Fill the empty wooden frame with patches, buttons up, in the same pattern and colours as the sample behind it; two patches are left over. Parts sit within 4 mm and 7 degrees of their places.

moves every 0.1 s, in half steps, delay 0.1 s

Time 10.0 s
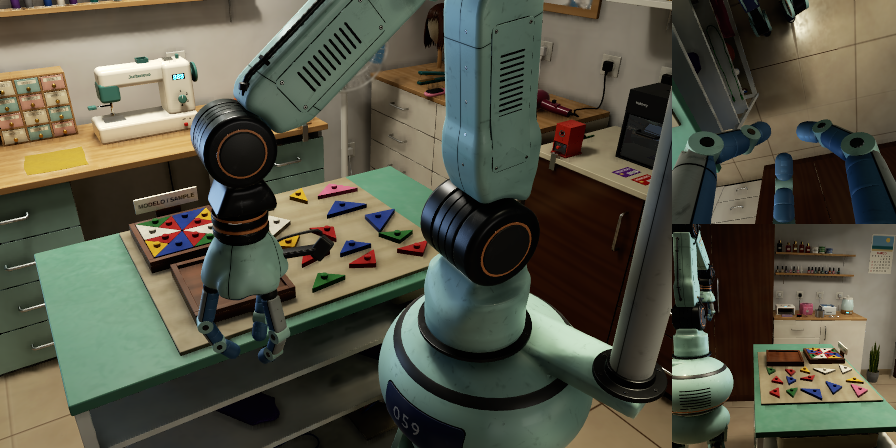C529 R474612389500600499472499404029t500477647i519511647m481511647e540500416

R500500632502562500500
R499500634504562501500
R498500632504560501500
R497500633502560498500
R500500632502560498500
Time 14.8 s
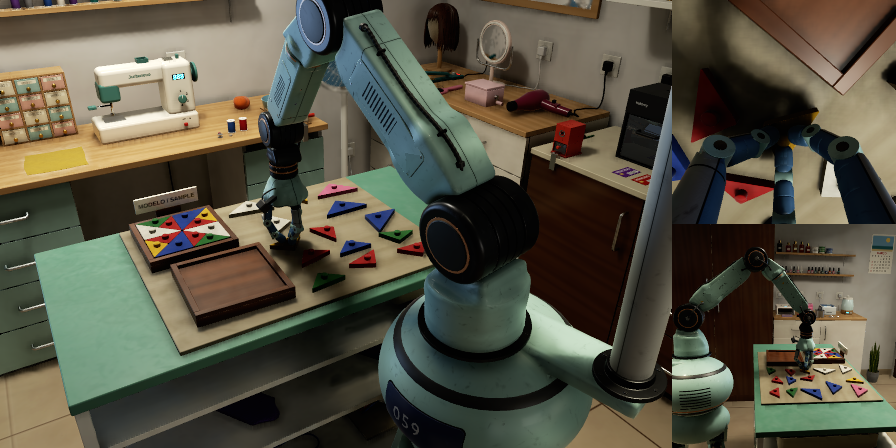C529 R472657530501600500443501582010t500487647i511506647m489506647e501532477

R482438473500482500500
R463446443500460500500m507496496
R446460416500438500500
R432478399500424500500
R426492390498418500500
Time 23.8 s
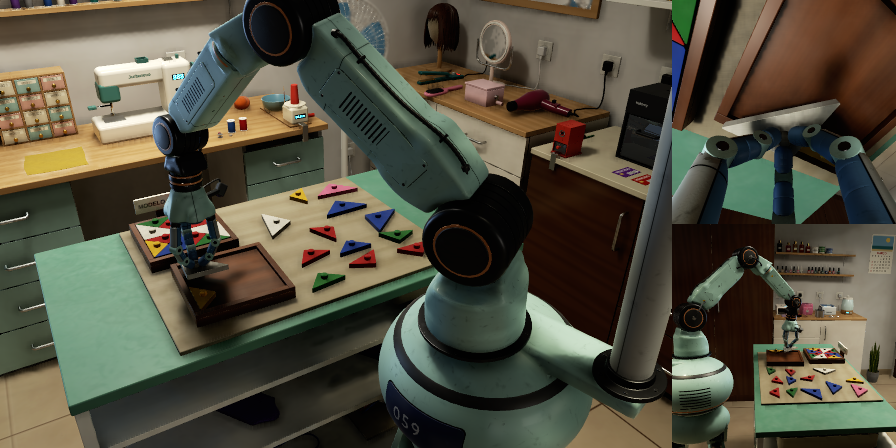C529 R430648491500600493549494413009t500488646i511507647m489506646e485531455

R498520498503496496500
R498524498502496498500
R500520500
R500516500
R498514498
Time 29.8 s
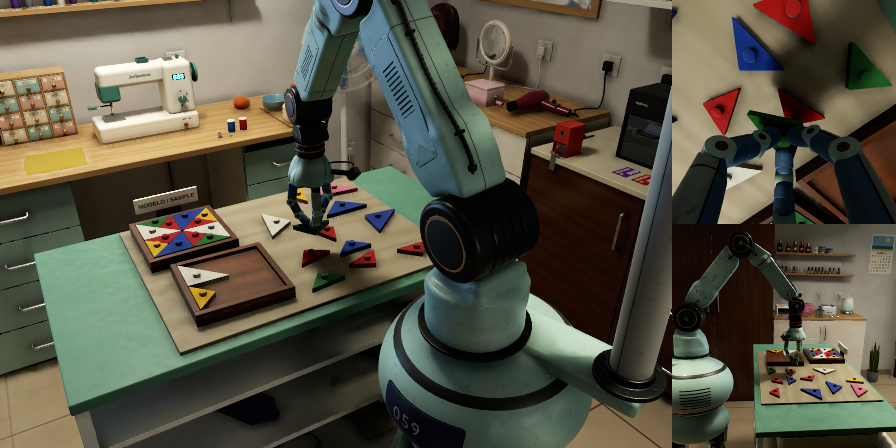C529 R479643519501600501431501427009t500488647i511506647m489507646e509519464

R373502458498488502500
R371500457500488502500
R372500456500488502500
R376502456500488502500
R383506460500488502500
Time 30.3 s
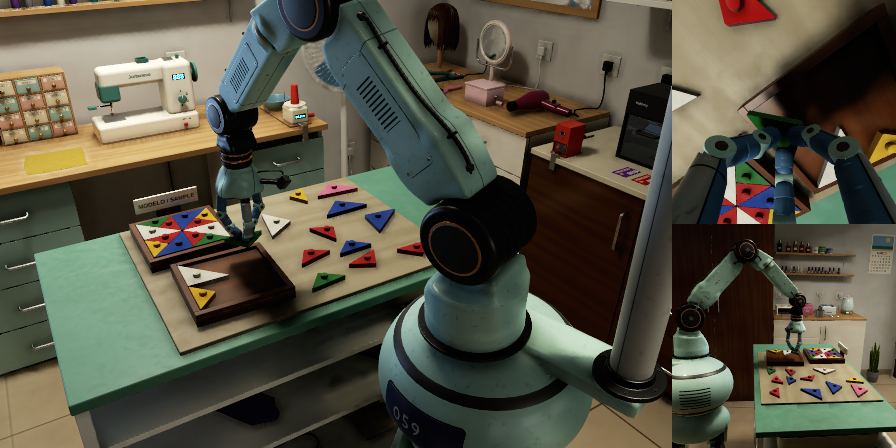C529 R445643507501600500440501420009t500487647i511506647m489507646e493526459

R406512468500490502500
R431518478500494502500
R463518490
R486516498
R498510500
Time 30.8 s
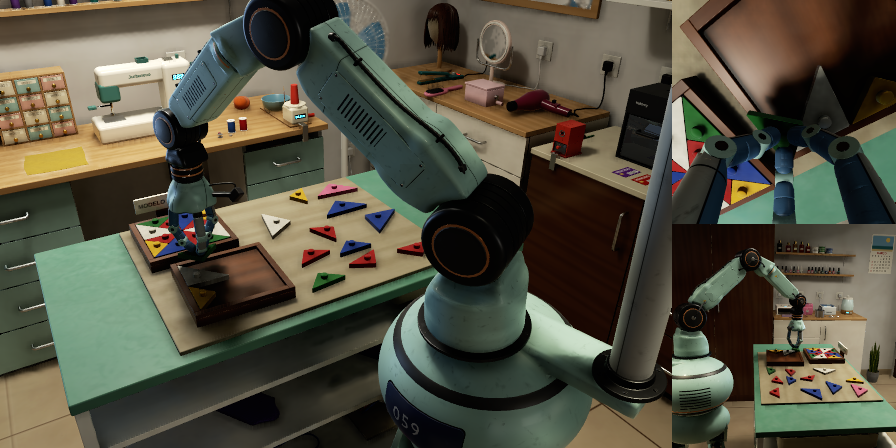C529 R429647502501600500444501417009t500487647i511506647m489507646e484533458

hold
R502500500500498500500
hold
hold
R502508500496500501500
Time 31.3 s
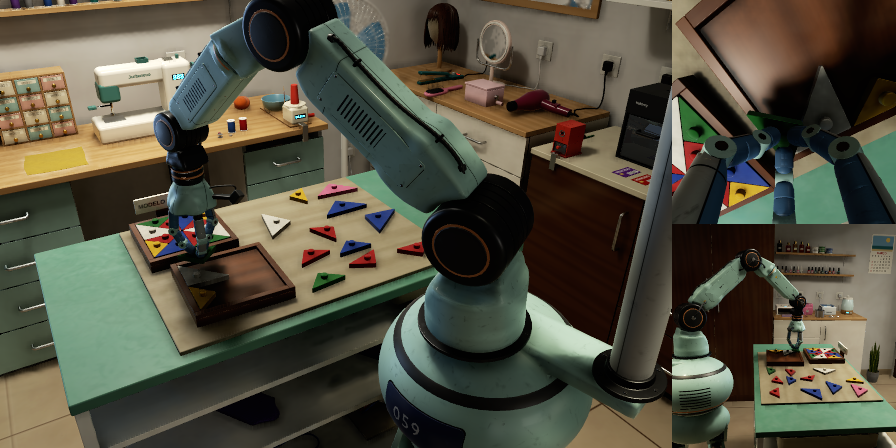C529 R429648502500600500445500417009t500487647i511506647m489507646e484533458

R502516500492500501500
R502522502m506496497
R500522502
R496518499
R494512499
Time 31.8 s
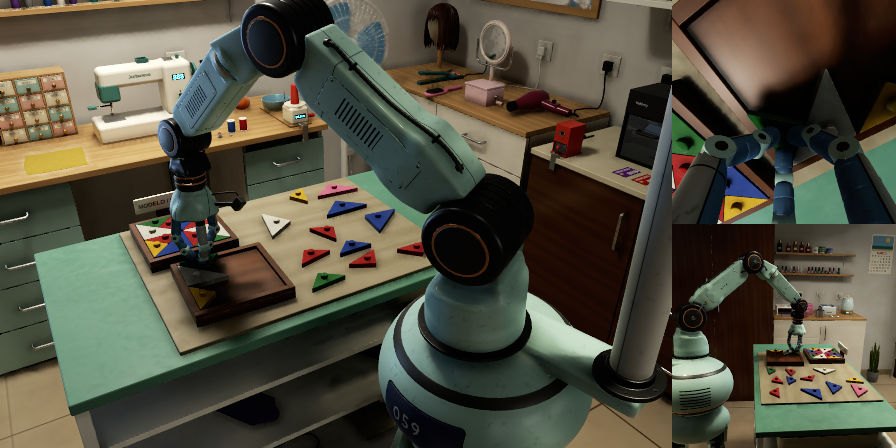C529 R429653502500600497445497417009t500487647i511506647m489506646e483536461

R494506501
hold
R500502500
hold
hold
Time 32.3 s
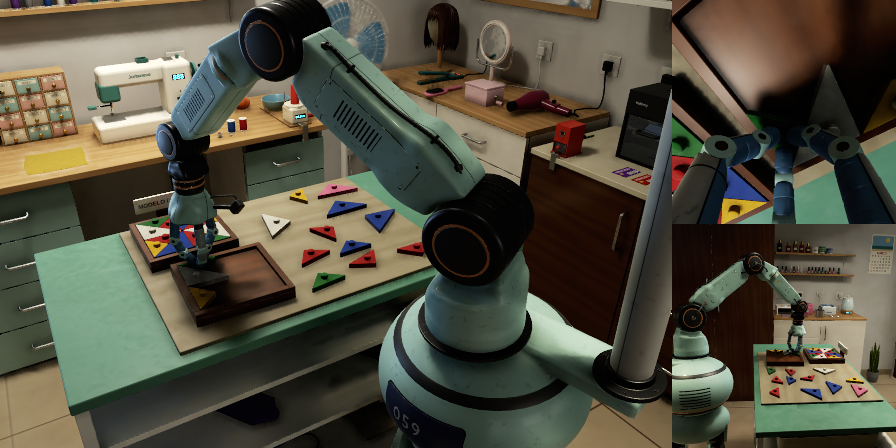C529 R429654502500600497445497417009t500487647i511506647m489506646e482537461

hold
R500500500t500503499i496497498m503498498
R500498500t500499500i499500500m501500500
Rt500498500i502501500m498501500
R500498500t500496500i504502500m496502500
R502486500t500491499i509505499m491505499
R508474501t500492500m493504500
R532470503500498500500
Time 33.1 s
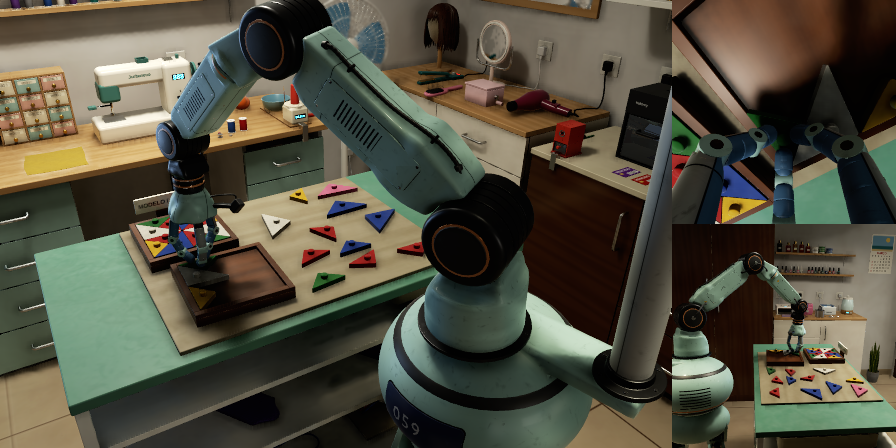C529 R429652502500600497445497417023t500480646i516509647m483509646e483535460

R562474507500494500500i502501500
R594482510500490500500
R613490513502486498500
R625496516502486498500
R631500515502486498500
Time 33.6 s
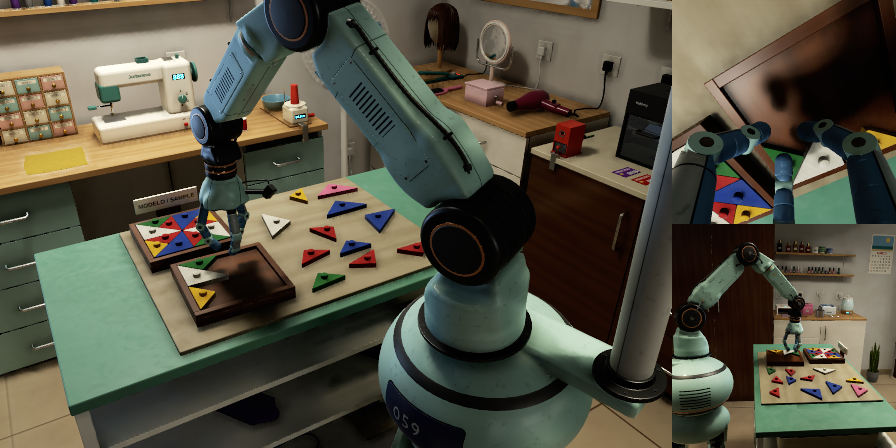C529 R451646504500600498452498412030t500477647i520511646m480511646e497523459

R633500515502486498500
R631500517502484498500
R631500517500484498500
R631502515500486498500
R631504515502486498500
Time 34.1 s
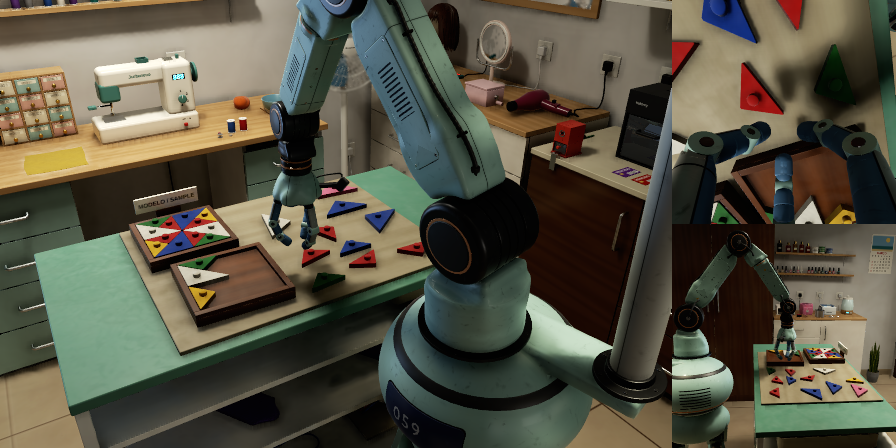C529 R487646508500600498464499407030t500477647i520511646m480511646e513515461

R625508516502486498500
R603516514502488498500
R575524511502492498500
R541526507
R516520503500498498500
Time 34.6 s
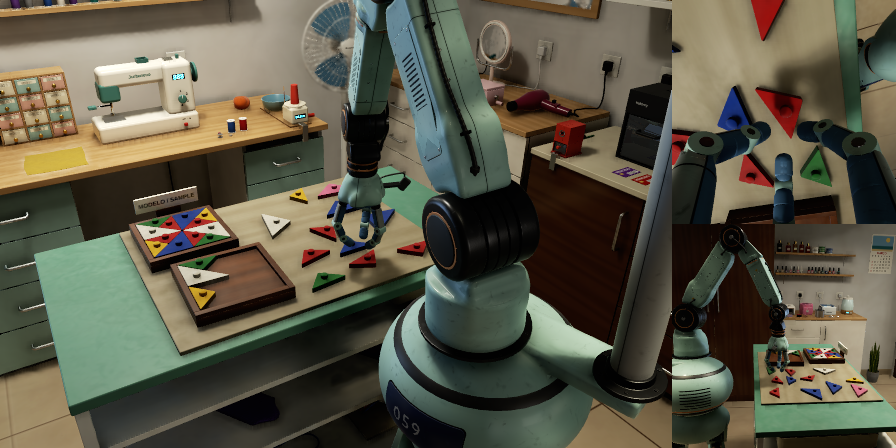C529 R514650511500600500474500403030t500477647i520511646m480511646e523514466

R504512501
hold
hold
hold
R498516500t500506500i496498500m504498500
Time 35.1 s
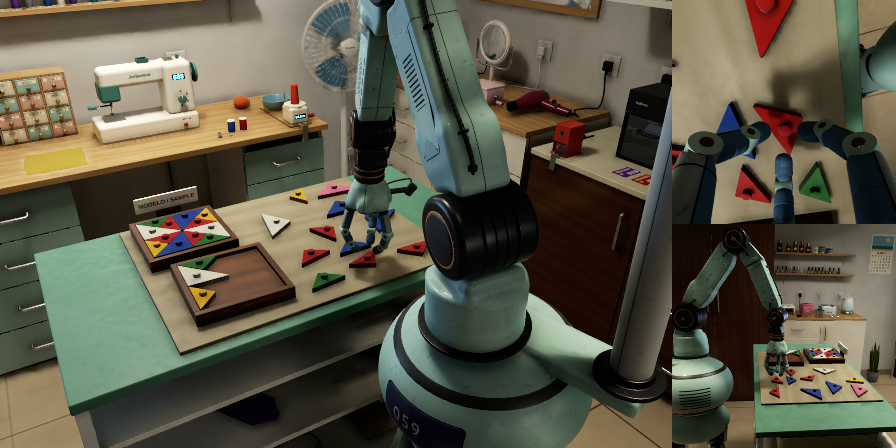C529 R515652512500600500475500403030t500477647i520511646m480511646e523515468

R498532500
R498530500t500506500i496498500m504498500
R500518500t500506500i496498500m504498500
Rt500505500i496498500m504498500
Rt500505500i496498500m504497500
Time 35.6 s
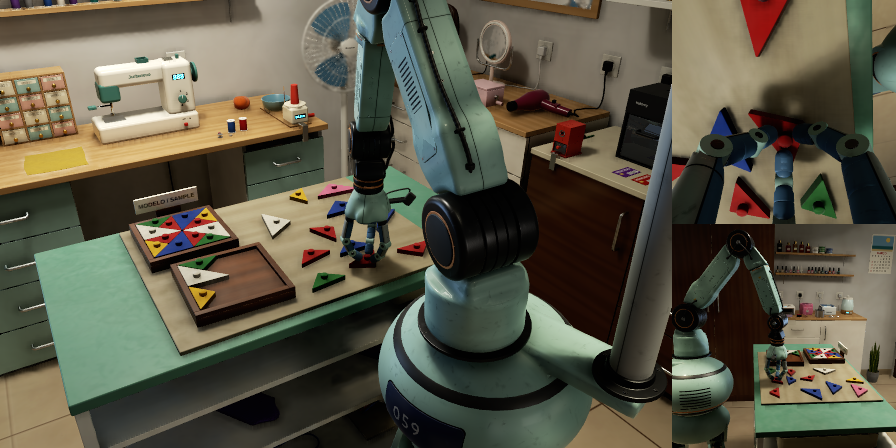C529 R515658511500600500475500403016t500486647i515508647m486508647e521518472

Rt500506500i496498500m504497500
R498500500t500501500i496498500m504497500
R498490498t500502499i498499499m502499499
R498474498t500505497i494496496m506496496
R489452496t500507496i493496495m507496495
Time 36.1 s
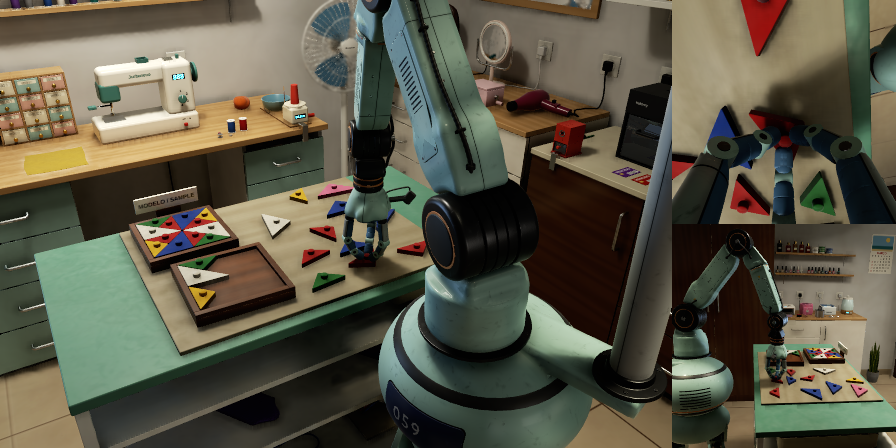C529 R514656511500600500475500403011t500488647i512507647m488507647e521517471

R471440489498504500500i493496496
R437444475498508500500
R405460463500512500500t500505498
R384478456500514500500
R378492453498516500500
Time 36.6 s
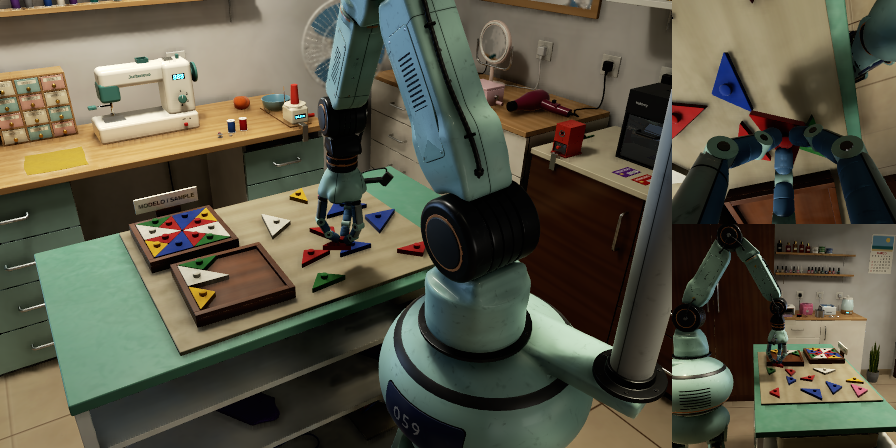C529 R495643504501600500467501406010t500489647i512507646m488507646e517511456

R374498454498516502500
R374500452500516502500
R374502452500516502500
R374502452498516502500
R376504452498516502500
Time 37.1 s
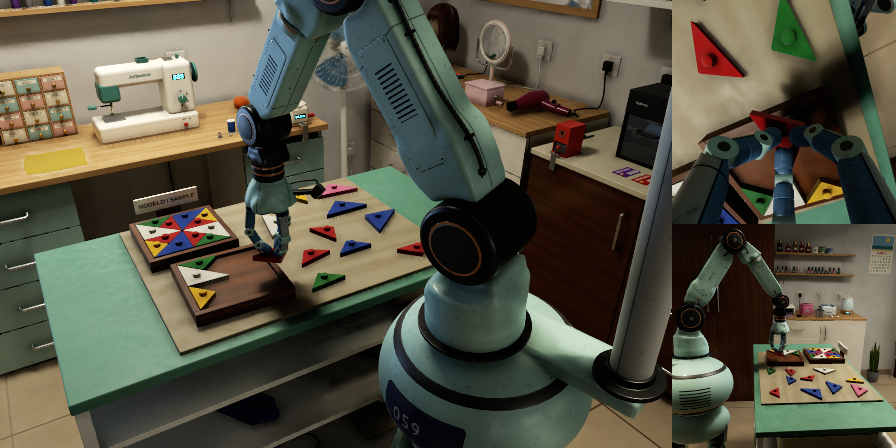C529 R462643491502600500453501412010t500489647i512507646m488507646e502515449

R384506456500514502500
R405512463499512504500
R429518474499510504500
R460520487
R487518496
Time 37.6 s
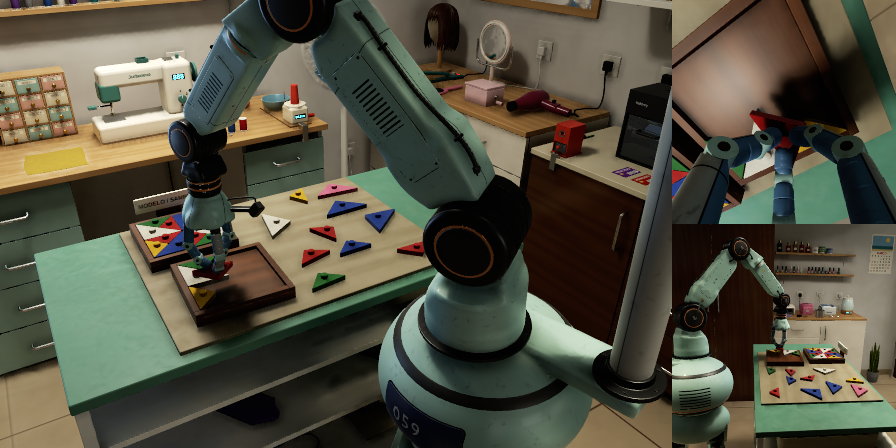C529 R440646483501600500445501417009t500489647i512507646m488507646e492521447

R498510500
hold
hold
R500510502502500498500
R499520504503502496500
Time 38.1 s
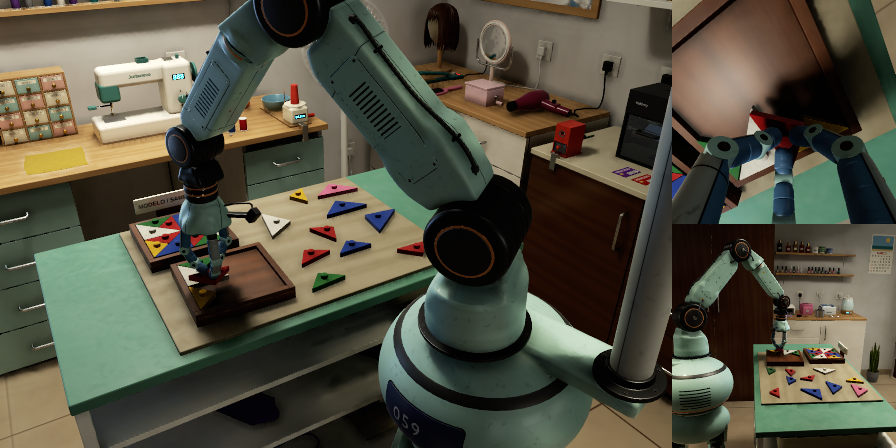C529 R439648483501600501445501417009t500489647i512507646m488507646e489523447

R498524502
R498520502
R498518500
R496514499
hold
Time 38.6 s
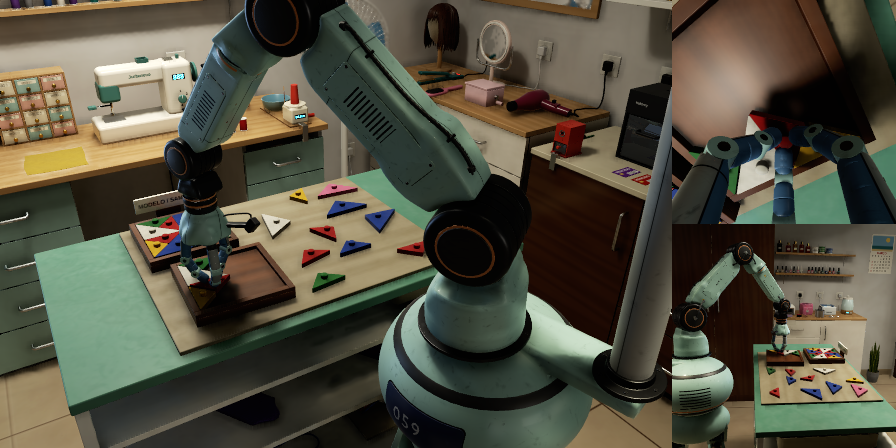C529 R439653483502600501444502417009t500489647i512507646m488507646e487526448

R498502500
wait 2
R500500498t500503499i497498499m503499499
Rt500499500i499500500m501500500
R500500500t500498500i502501500m498501500
R500498500t500496500i504502500m496502500
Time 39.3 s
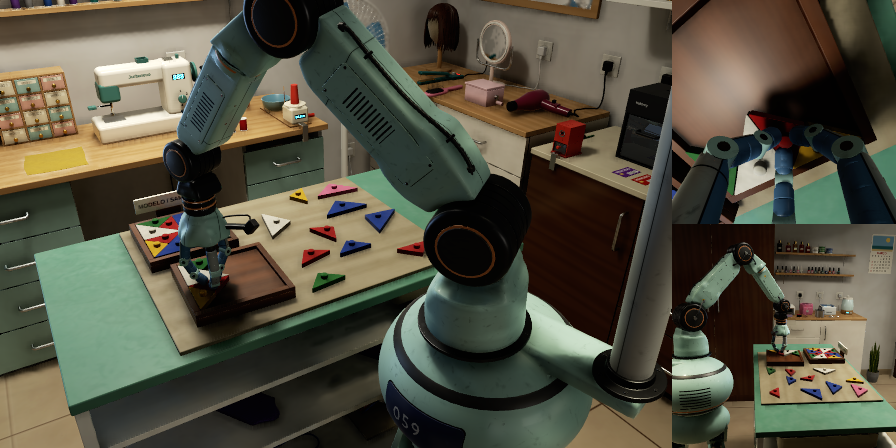C529 R439654483502600501444502417012t500487647i513508647m487507647e486527448

R500486502t500489500i509505500m491505500
R503474505m493504500
R518470525500508500500i504502500m496503500
R534472551500516500500t500498500m499501500
R552482576500522500500
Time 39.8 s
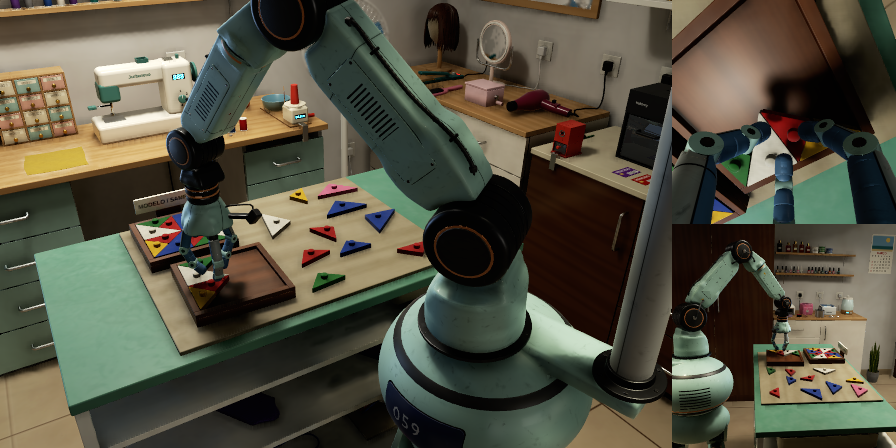C529 R442648488501600501439502421030t500477647i520512647m480512646e490524450

R563490592500528500500
R570496601500532500500
R573498608500534500500
R573500606500532500500
R575500608502532500500
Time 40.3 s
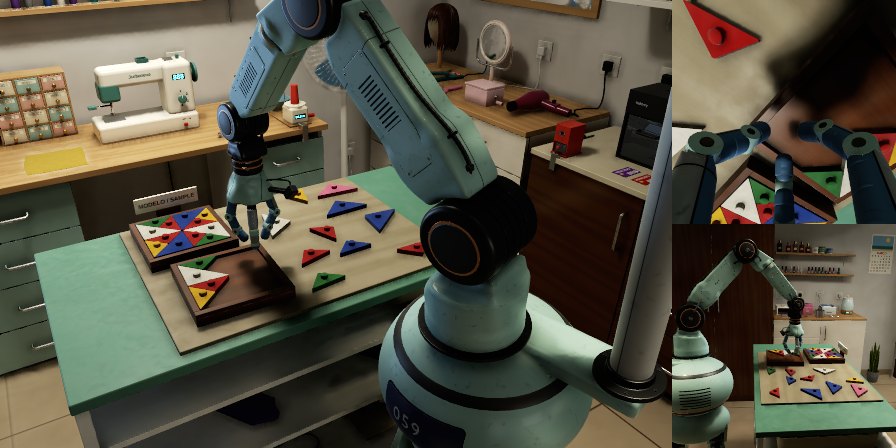C529 R461646515501600500419501441030t500477647i520512647m480512646e499524464

R573500608502534500500
R575500608502534498500
R573500606500532498500
R573500606500532500500
R573500606502534500500
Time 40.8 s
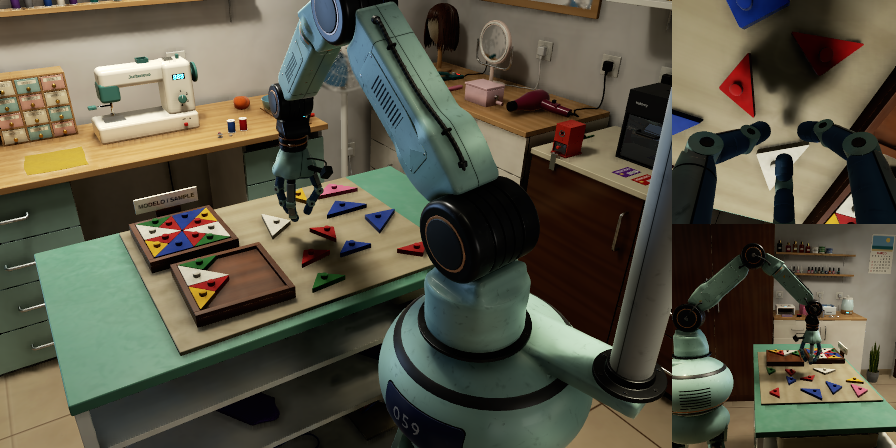C529 R478646541501600500406501466030t500477647i520512646m480512646e506529478

R573500606502532500500
R573504606502532500500
R570508601502532500500
R555518581502526500500
R539524557502518500500
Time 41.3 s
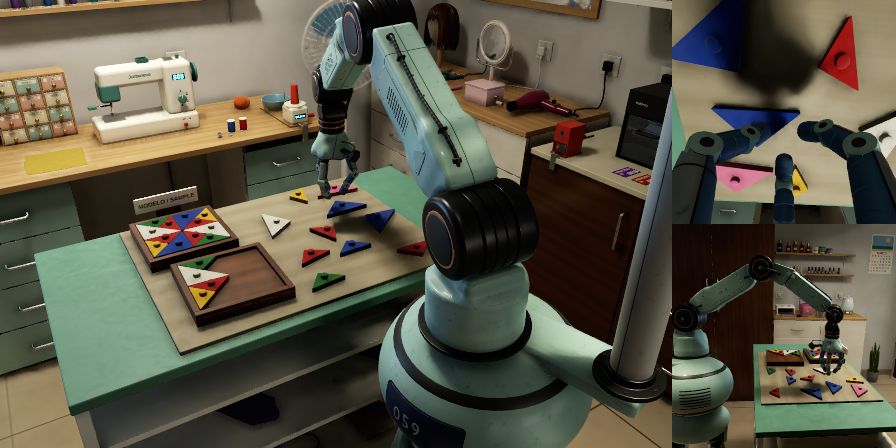C529 R499648571500600500400500497030t500477647i520512646m480512646e518544497

R521524532502510500500
R508520512
R502512502
hold
hold
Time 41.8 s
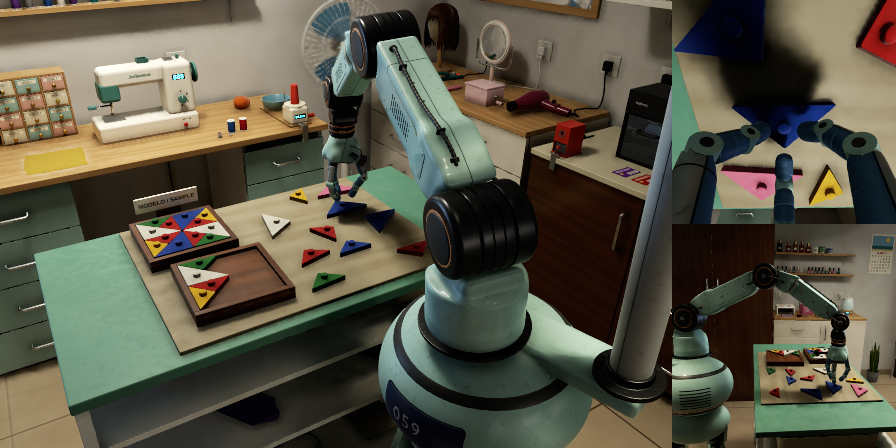C529 R502653575500600500400500501030t500477647i520512646m480512646e520548501

R498518498500500498500t500506500i496498500m504498500
R498534498
R500530500t500506500i496498500m504498500
R502516502t500506500i496497500m504497500
R500506500t500506500i496497500m504497500
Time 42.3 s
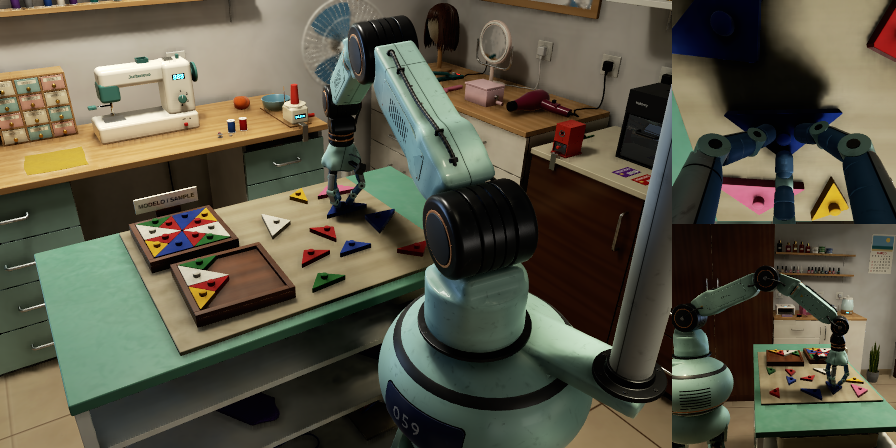C529 R501658575501600500400501501019t500484647i516509647m484509647e519551502

Rt500506500i496497500m504497500
R500502500t500506499i495498500m504498500
R500500500t500501499i498499500m504498500
R500490500t500503499i497499499m502499499
R498476498t500506497i493496496m506497496
